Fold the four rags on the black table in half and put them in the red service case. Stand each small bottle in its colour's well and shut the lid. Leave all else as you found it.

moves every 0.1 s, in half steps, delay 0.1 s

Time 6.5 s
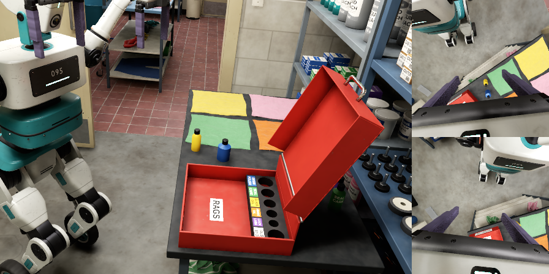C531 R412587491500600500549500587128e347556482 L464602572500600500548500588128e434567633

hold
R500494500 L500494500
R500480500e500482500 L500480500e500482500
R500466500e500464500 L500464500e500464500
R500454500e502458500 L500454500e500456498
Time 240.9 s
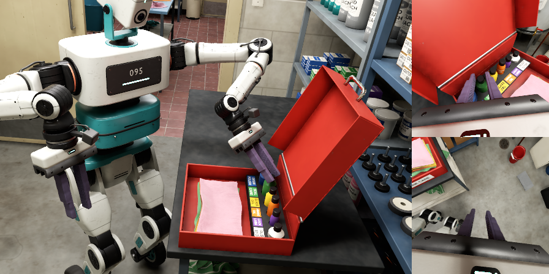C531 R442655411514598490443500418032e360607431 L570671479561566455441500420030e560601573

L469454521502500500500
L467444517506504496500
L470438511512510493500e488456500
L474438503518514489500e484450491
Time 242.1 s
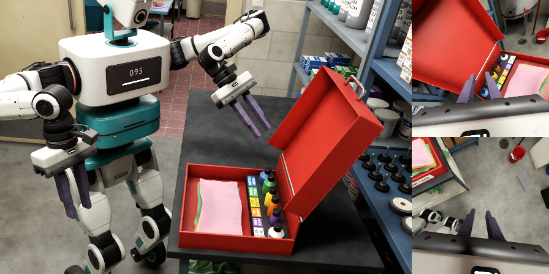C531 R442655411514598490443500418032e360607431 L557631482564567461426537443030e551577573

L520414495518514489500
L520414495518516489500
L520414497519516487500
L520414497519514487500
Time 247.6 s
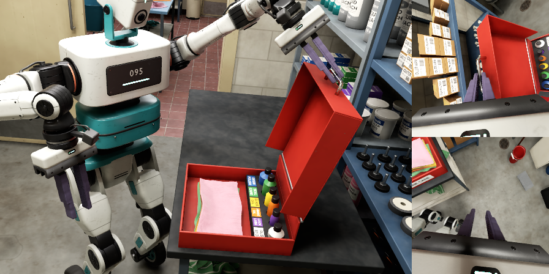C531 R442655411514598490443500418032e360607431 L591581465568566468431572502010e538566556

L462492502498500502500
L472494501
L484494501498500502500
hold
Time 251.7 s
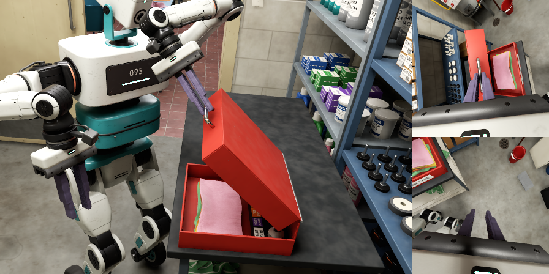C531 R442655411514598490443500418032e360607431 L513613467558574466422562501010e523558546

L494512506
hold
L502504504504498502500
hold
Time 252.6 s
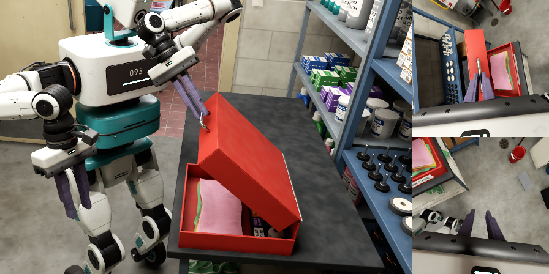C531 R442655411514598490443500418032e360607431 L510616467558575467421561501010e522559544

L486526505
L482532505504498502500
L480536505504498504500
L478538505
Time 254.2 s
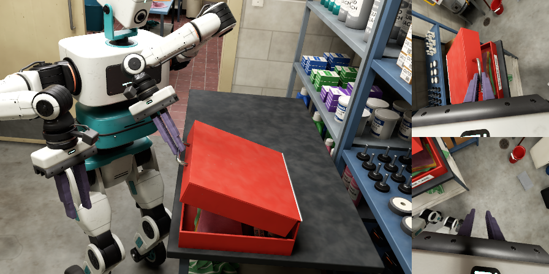C531 R442655411514598490443500418032e360607431 L496647467554578467418557500010e517567531

L494546506e499520484
L494544504
L496544504504500504500
L496544504
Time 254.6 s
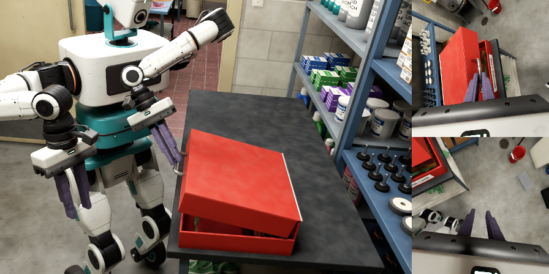C531 R442655411514598490443500418032e360607431 L495656467553578467417556500010e516571527

L498544504
L500540504502502502500
L500534504
L500528504504500502500
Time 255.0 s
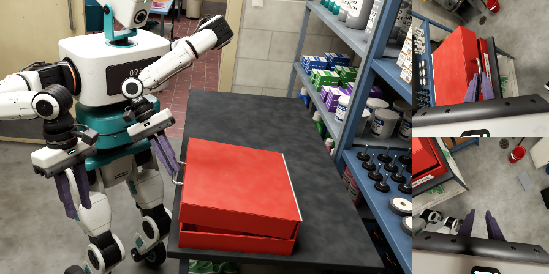C531 R442655411514598490443500418032e360607431 L494664467551579466416555501010e516575524

L500520504
hold
L500504504
hold
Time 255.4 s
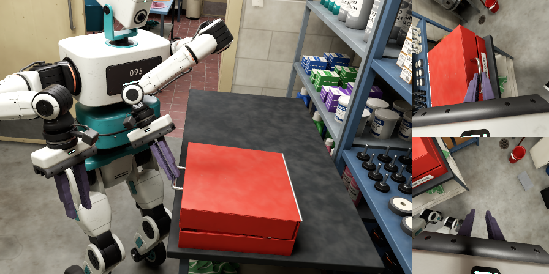C531 R442655411514598490443500418032e360607431 L494669467551579467416554500010e516577522

hold
L500504504
L500508504
L500512504
L500514504
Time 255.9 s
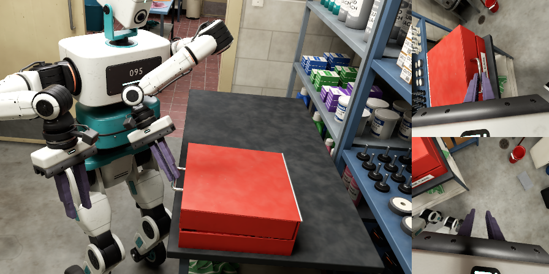C531 R442655411514598490443500418032e360607431 L494670467551579467416554501010e516578522

L500514504504500502500
L500514504
L500516504502502502500
L502516504502502502500
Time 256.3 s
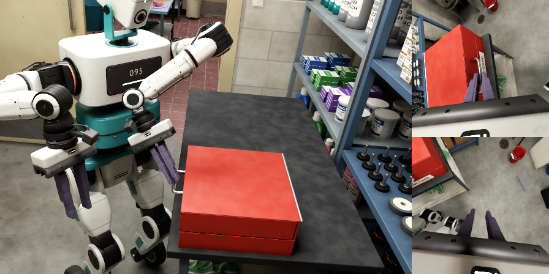C531 R442655411514598490443500418032e360607431 L494672467550580467416554500010e516579521

L502516504
L502518504
L502520504
hold
hold
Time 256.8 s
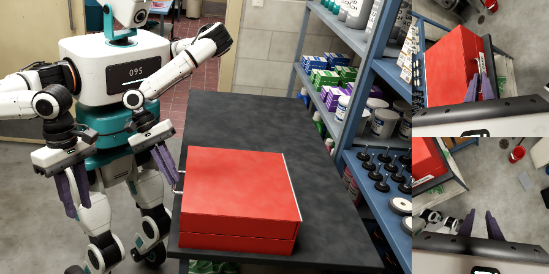C531 R442655411514598489443499418032e360607431 L494672467551579466416554500010e516580521

L500514504
L500508504
L500502504
L500496504
hold
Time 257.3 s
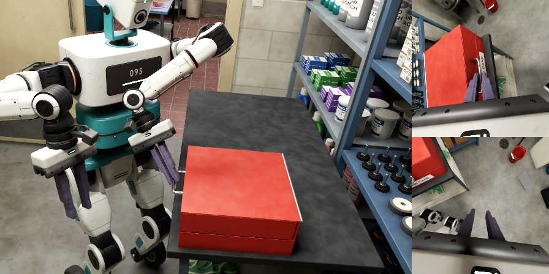C531 R442655411514598490443500418032e360607431 L494672467550580466415553500010e517579521

hold
hold
L500504504506500500512
hold
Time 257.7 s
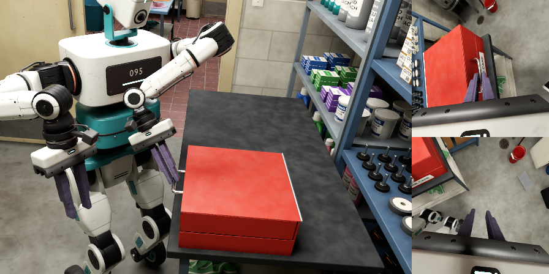C531 R442655411514598490443500418032e360607431 L494672467549580467415553501010e517579522

hold
L500500504
hold
hold
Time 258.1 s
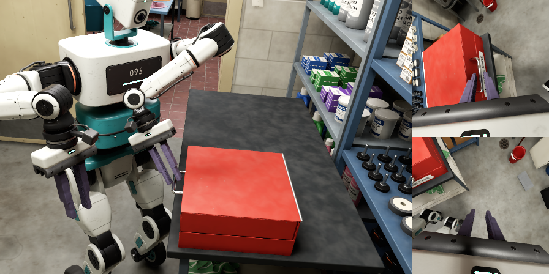C531 R442655411514598490443500418032e360607431 L494672468549581468415553501022e517580522

hold
hold
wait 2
L502502498
L502504498
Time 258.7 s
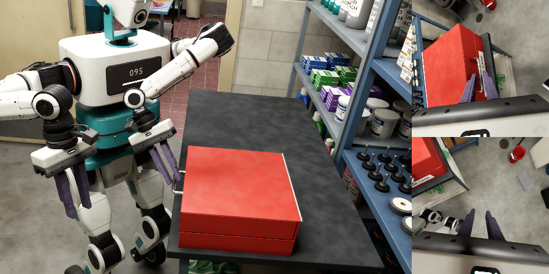C531 R442655411514598490443500418032e360607431 L494672468549581468415552502022e517580522

hold
hold
hold
L488480509
L475460517
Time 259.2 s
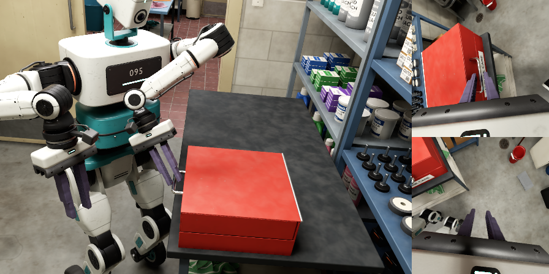C531 R442655411514598490443500418032e360607431 L495673467549581468415552502022e517580521

L473454517
L475458517
L486474511
hold
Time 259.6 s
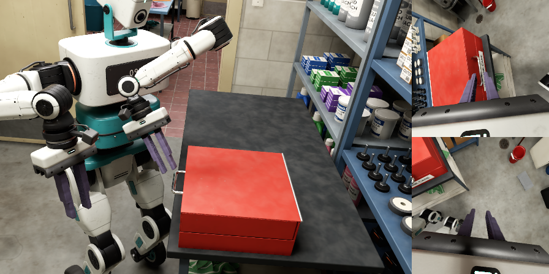C531 R442655411514598490443500418032e360607431 L489664471549581468415552502022e515575524

hold
hold
R500500500500500500540 L494486494500500500540
R500500500500500500540 L490468490500500500540
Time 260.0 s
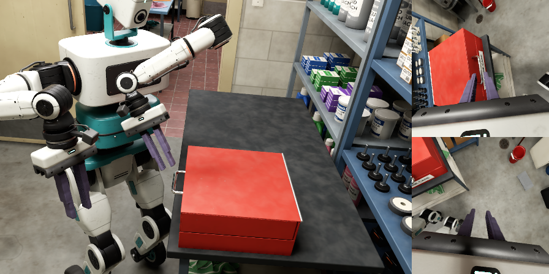C531 R442655411514598490443500418032e360607431 L488662472549581469415552502022e515574524

R500500500500500500540 L487448483500500500540
R500500500500500500540 L483436479500500500540e482472511
R500500500500500500540 L481430477500500500540
R500500500500500500540 L481432479500500500540
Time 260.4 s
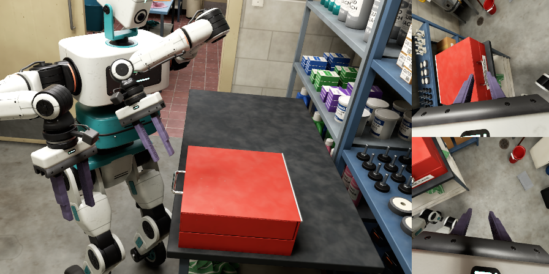C531 R442655411514598490443500418062e360607431 L485650468549581469415552502049e513570525

R500500500500500500540 L485446483500500498540
R500500500500500500538 L489462488498500498540
L494480494498500500529
L500494498
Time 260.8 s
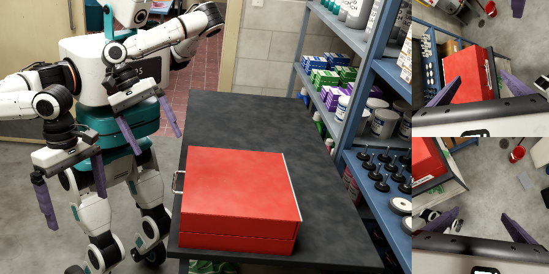C531 R442655411514598490443499418128e361607431 L482639464550581468415553502127e509567527

hold
hold
hold
hold
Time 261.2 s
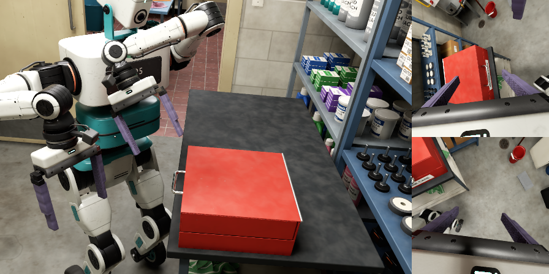C531 R442655411514598490443499418128e360607431 L482639464550581468415553501128e509566527

hold
hold
hold
hold
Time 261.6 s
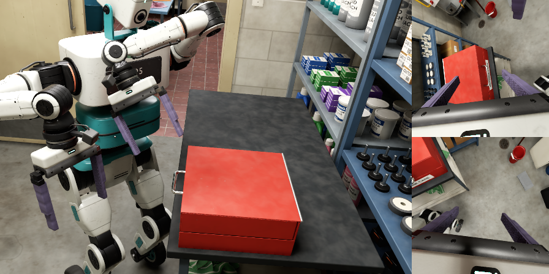C531 R442655411514598490443499418128e360607431 L482639464550581468415553501128e509566527

done
